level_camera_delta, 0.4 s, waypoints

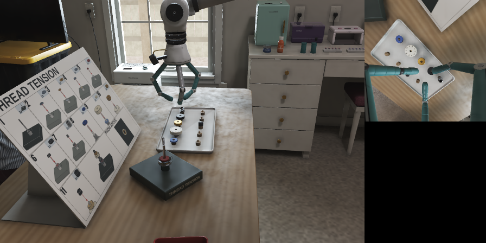R -24 429 954, 0 100 0, -16 0 99, 36, tips 0 -24 167, 21 12 168, -21 12 168. Base. Camera 494, -1 45 89, 100 3 0

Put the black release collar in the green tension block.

R504548530500470500501t500500500i500500500m500500500 B500500500
